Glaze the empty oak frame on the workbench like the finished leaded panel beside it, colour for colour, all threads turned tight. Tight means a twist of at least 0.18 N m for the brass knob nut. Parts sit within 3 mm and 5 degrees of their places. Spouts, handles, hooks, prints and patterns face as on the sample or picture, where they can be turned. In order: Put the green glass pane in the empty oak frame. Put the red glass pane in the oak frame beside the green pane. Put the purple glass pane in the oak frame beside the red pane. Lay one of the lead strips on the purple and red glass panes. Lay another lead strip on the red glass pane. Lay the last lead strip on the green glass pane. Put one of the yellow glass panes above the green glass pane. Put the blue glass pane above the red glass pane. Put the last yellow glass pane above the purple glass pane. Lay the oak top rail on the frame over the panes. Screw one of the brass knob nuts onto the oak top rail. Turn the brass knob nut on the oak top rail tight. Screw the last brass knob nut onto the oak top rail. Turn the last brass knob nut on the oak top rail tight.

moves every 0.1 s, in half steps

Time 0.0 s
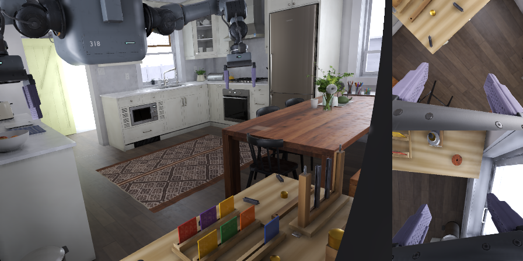C515 R404528380513599491445499416094e328434404 L542534516499599486402502520094e536441594

hold
B501501502
B502505509
B504510517
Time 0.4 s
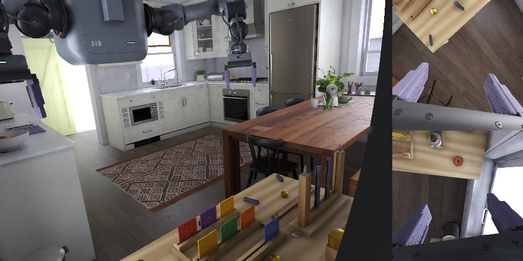C515 R407528380513599491447499415094e330434403 L544534519499599486402502518094e537441596

B506514526
B507519534
B509523542
B510527550
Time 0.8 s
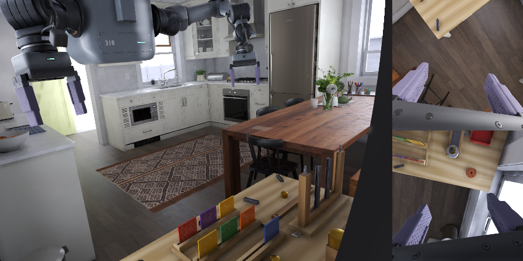C515 R432528384514599493457499410094e350434399 L552534537501599486400502507094e536441611

B512531556
B513535562
B513537567
B514540572
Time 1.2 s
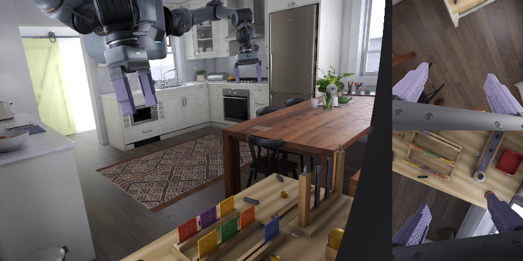C515 R473528397515599495475499403094e388433395 L561534570504599487401502488094e531441639

B515542576
B515543578
B515544580
B515545581
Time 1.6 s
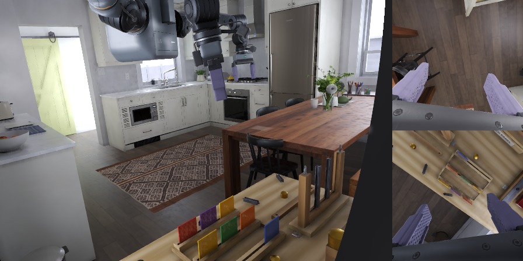C515 R520528423515599499499499400094e437433401 L563534613507599488407502464094e518441672

B515545581
B515545580
B515544578
B515541575
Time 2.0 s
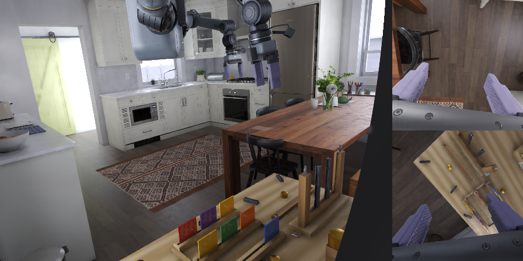C515 R558528461515599503523499403094e484433420 L555534655509599490418502443094e496441701

B514539571
B513537566
B512534561
B512530555
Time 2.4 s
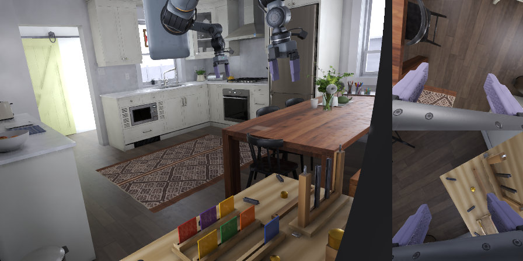C515 R582528498514599506542499409094e519433443 L540534687511599492431502427094e473441722

B510526549
B509522541
B507518533
B505514524
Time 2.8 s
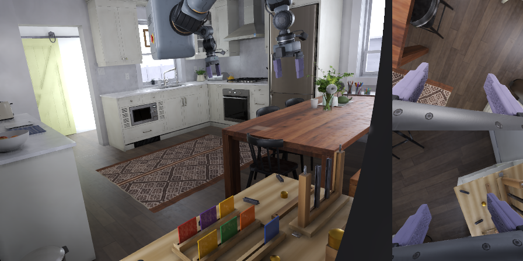C515 R593528521514599507553499415094e538433462 L529534705512599493440502420094e457441732

B504509516
B502504508
hold
hold
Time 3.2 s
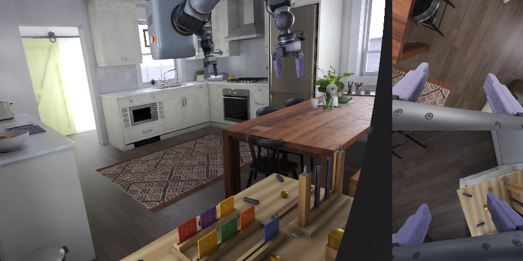C515 R595528525513599508554499416094e542433466 L527534707512599494442502419094e452441734

hold
hold
hold
R500504500 L500504500
R500512500e500512500 L500512500e500512500
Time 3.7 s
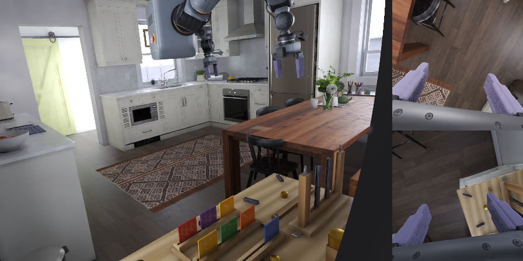C515 R595528525514599508554499416094e542434466 L527535707512599494442502419094e453441734

R500524500e500526500 L500524500e500526500
R500534500e500536500 L500536500e500536500
R500544500e501540501 L500544500e500540500
R500552500e503544503 L500552500e503544500
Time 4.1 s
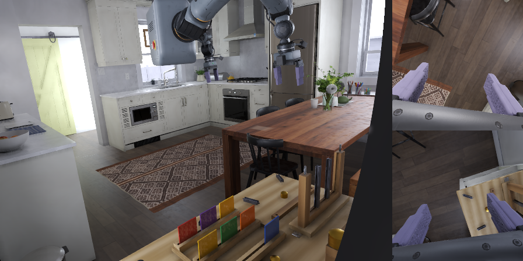C515 R595537525513599508554499416094e542441466 L527544707512599494442502419094e453448734

R500550500e501546501 L500550500e501546501
R500544500e500544500 L500542500e500544500
R500540500e500542500 L500538500e500542500
R500540500e500540500 L500540500e500540500
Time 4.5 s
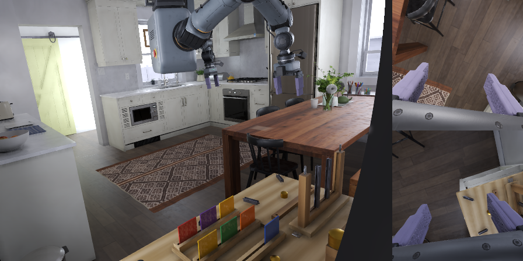C515 R595547525513599508554499416094e543450466 L527553708512599494442502419094e453458734

R500538500e500540500 L500540500e500540500
R500540500e500540500 L500540500e500538500
R500538500e500540500 L501538499e500538500
R500538500e500540500 L500538500e500540500
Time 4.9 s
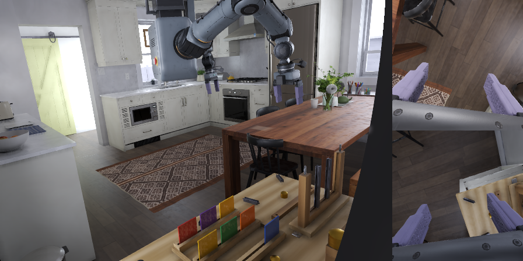C515 R595556525513599508554499416094e543459466 L527562707512599494442502419094e453466734

R500538500e500538500 L500538500e500540500
R500538500e500538500 L500536500e500538500
R500536500e500536500 L500536500e500538500
R500536500e500536500 L500536500e500536500
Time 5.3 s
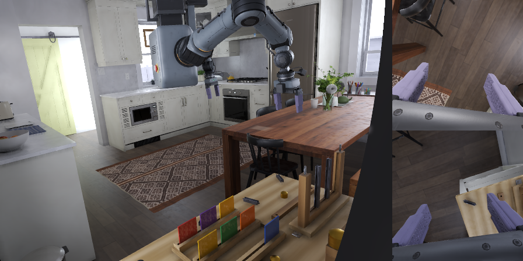C515 R595564525513599508554499416094e543468466 L527571708512599494442502419094e453475734

R500536500e500536500 L500536500e500536500
R500536500e500536500 L500536500e500536500
R500536500e500536500 L500536500e500536500
R500534500e500536500 L500534500e499536499
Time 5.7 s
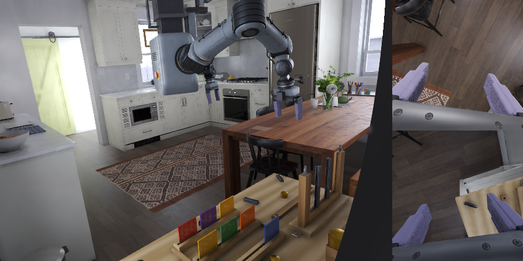C515 R595572525513599508554499416094e543476466 L527579708512599494442502419094e453483734

R500524500e496534499 L500526500e496534499
R500512500e496522499 L500514500e496522499
hold
hold
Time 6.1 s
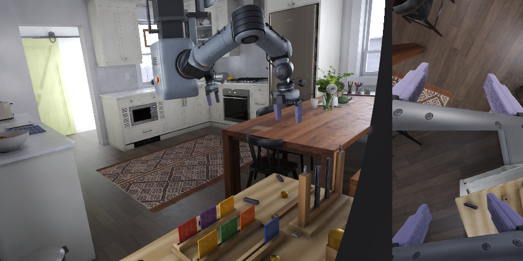C515 R595574525514599508554499416094e542480466 L527581707512599494442502419094e452488734

L500500500
hold
hold
R489500485500500500460
R480500471499500501460
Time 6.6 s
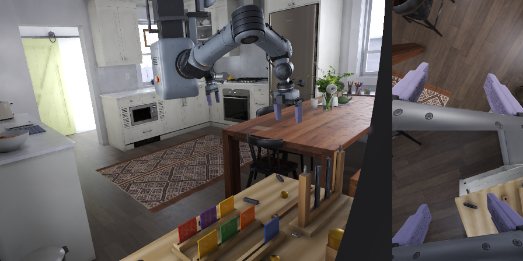C515 R594574524514599508554499416094e541482465 L527581708512599494442502419094e453488734

R479502473499498501460
R485502481
R489502485500500500460
R489502482500500500460
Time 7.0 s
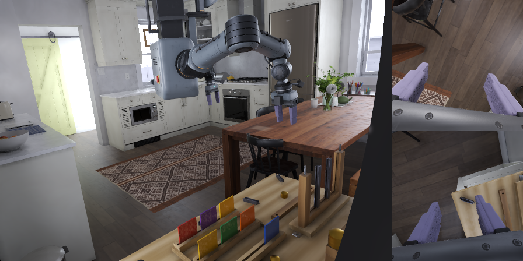C515 R590575519513599507555499417051e536488460 L527581707512599494442502419094e453488734

R488500484500500500473
R488500484499500501500
R489502485
R489502482e485538489
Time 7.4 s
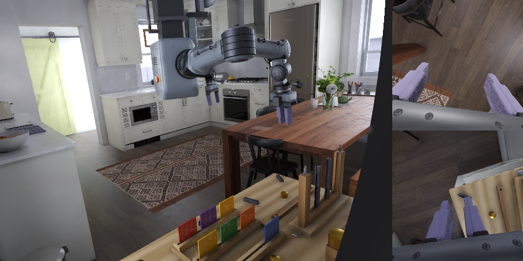C515 R588575516512599507555499417024e532496457 L527581707512599494442502419094e453488734

R489500482e482542487
R488502484499498501500e482510490
R480504477e469434496
R472504462e452394503
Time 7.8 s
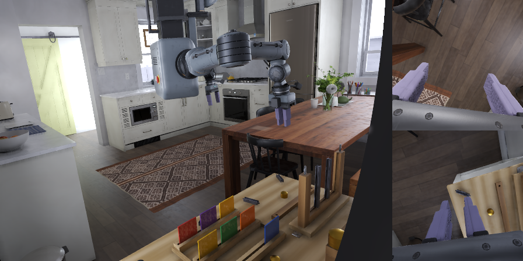C515 R585575512512599507556499417024e527495455 L527581708512599494442502419094e453488734

R471502455499500501500e449406506
R468506455
R457510440500498503500
R445514424
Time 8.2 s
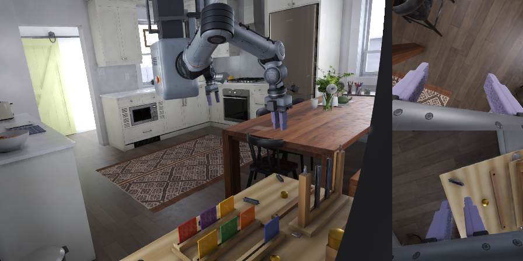C515 R577577500510599506557499418024e515477456 L527581708512599494442502419094e452488734

R440518417499498501500
R439524415497496503500
R440526417499496504500
R442526415499498504500
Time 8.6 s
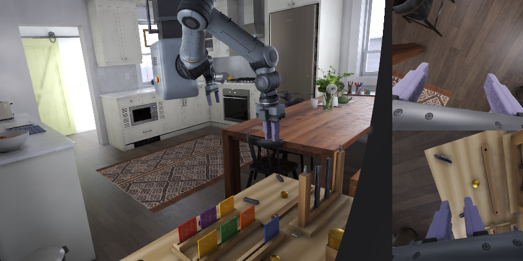C515 R564581482508600505559499419024e501467459 L527581708512599494442502419094e452488734

R440528417497498503500
R440528417497498503500
R442528418497498503500
R442526415497498503500
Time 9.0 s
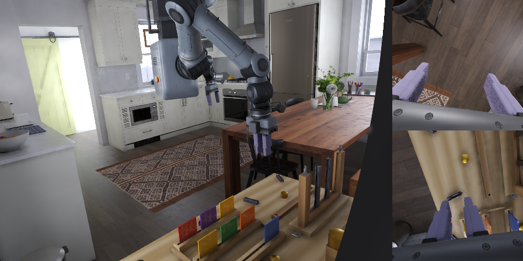C515 R551587464506600504560500420024e495463462 L527581707512599494442502419094e452488734

R442526418497496503500
R440526417
R440528417499498501500
R442528418497498503500e495514490
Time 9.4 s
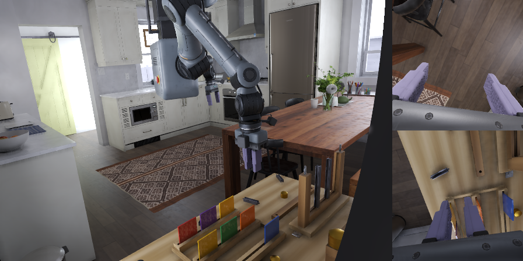C515 R538593445504600503562500421024e493463462 L527581707512599494442502419094e452488734

R443528419497496503500e499518489
R443528417497498503500e502520489
R440528417497498503500e504524487
R442526418497498503500e505526486
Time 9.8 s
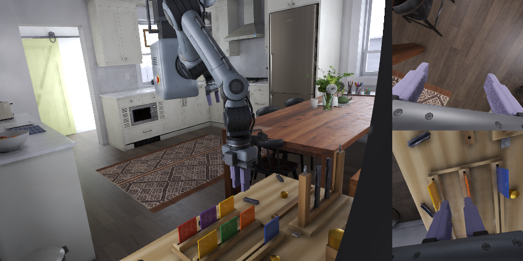C515 R525600427502600502563500423024e493468459 L527581707512599494442502419094e453488734

R445524421497498503500
R449524428497498503500
R462518447
R475512464499498501500
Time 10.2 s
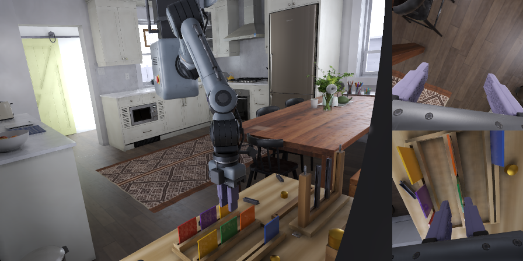C515 R514605412500600501564500423024e495474456 L527581707512599494442502419094e453488734

R489506482
R497502495
hold
hold
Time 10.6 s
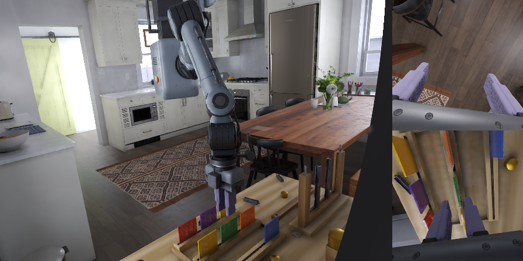C515 R513605409500600500565500424024e495475455 L527581707512599494442502419094e453488734

R503516503
R506532505
R507542507
R507542504499500499500
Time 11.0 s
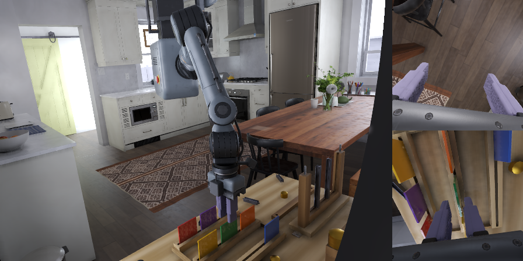C515 R514612410500600500565500424024e497479454 L527581707512599494442502419094e453488734

R506536503
R501528501e501524493
R500516500
hold
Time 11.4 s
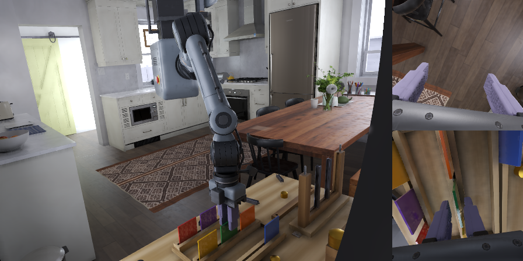C515 R514618411500600500565500424024e498484452 L527581708512599494442502419094e453488734

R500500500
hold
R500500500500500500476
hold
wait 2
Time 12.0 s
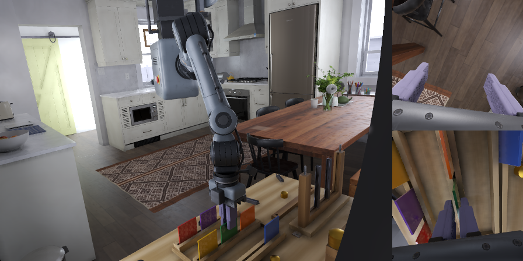C515 R514618411500600500565500424006e498484452 L527581707512599494442502419094e453488734

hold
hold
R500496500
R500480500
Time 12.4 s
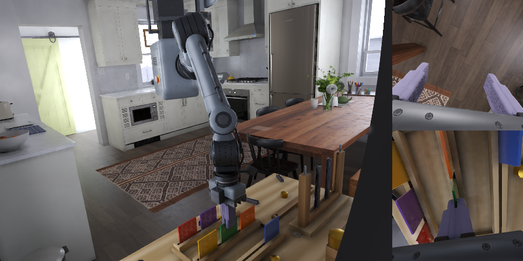C515 R514617411500600500565500424003e498484452 L527581708512599494442502419094e453488734

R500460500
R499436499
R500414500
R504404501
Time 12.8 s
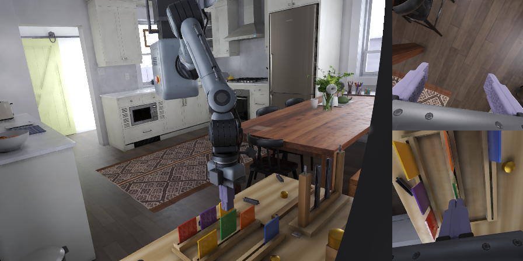C515 R514601411500600499565499424000e495473456 L527581707512599494442502419094e453488734

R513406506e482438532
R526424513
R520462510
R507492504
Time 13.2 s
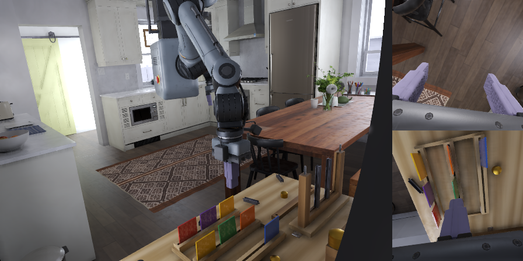C515 R518588413500600499565499424000e493463462 L527581707512599494442502419094e453488734

hold
R500502500500500500535
R499512499
R494526497
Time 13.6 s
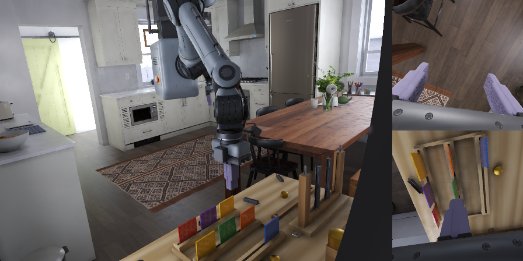C515 R518590412500600500565500424000e493464461 L527581707512599494442502419094e453488734

R488544495
R485558492
R487562494
R487558494
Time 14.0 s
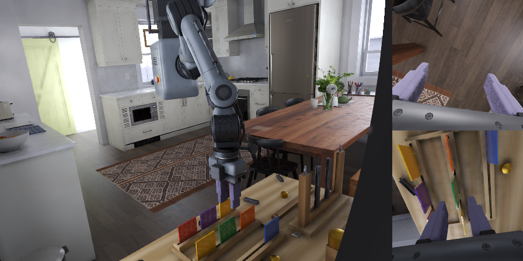C515 R515602411500600500565500424035e495471457 L527581707512599494442502419094e453488734

R490546493500500500500
R493530496
R496514499
hold
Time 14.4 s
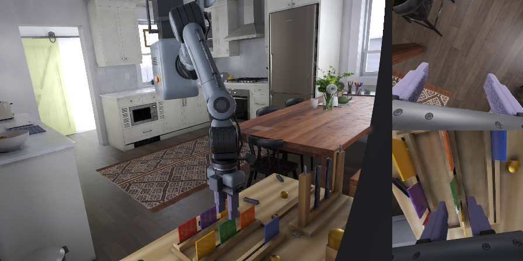C515 R514608410500600500565500424035e496477455 L527581707512599494442502419094e453488734

hold
hold
R503512500
R503526500
R501532501e502524491
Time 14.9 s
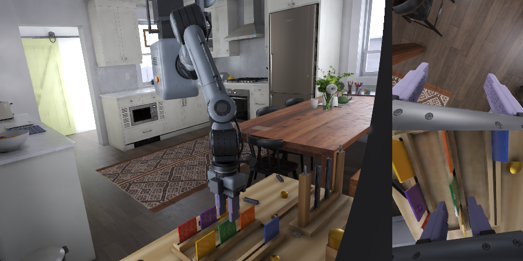C515 R514611410500600500565500424035e497479454 L527581707512599494442502419094e453488734

R500530500e502526491
R500528500e507524493
R500524500e505518494
R500512500
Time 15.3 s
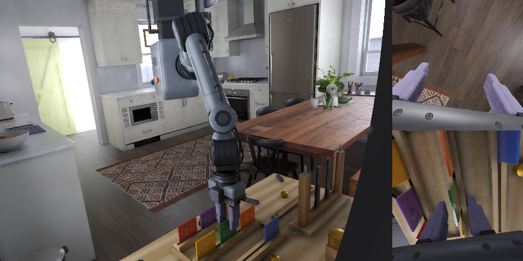C515 R514617410500600500565500424035e498484452 L527581707512599494442502419094e453488734

hold
hold
R500500500500500500465
hold
hold
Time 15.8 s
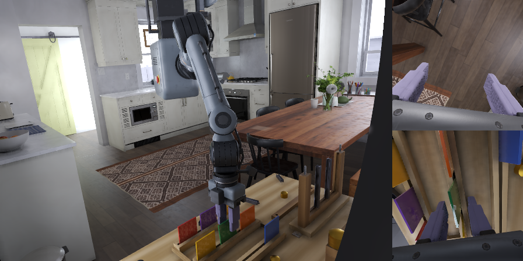C515 R514617410500600500565500424029e498484452 L527581707512599494442502419094e453488734

hold
hold
hold
R500496500
